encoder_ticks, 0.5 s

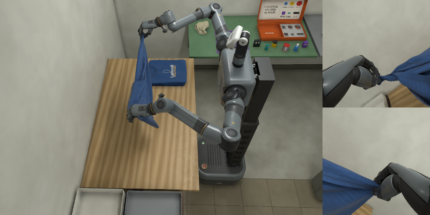R joints 55 99 -40 122 60 -52 57, 624 -313 578, 40 0 -92, 92 -1 40, 2, tips 13 38 123, 24 56 125, 6 58 126, -13 49 121. L joints 64 101 -57 123 56 -46 62, 626 310 543, 39 0 -92, -92 1 -39, 0, tips 19 -47 122, 25 -63 123, 6 -55 127, -13 -54 121. Torso joints 817. Base. Camera 381 1107 1758, 7 -58 -81, -100 -5 -5
2673,3169,1588,3434,2731,1457,2697,2,13,38,123,24,56,125,6,58,126,-13,49,121,2777,3196,1403,3453,2680,1528,2748,0,19,-47,122,25,-63,123,6,-55,127,-13,-54,121,817,0,0,2048

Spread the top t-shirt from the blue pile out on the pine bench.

2710,3002,1550,3308,2611,1450,2674,0,20,67,110,23,39,118,6,45,121,-13,49,121,2772,3082,1395,3314,2610,1555,2728,0,21,-72,110,25,-55,120,6,-41,120,-13,-54,121,817,0,0,2048
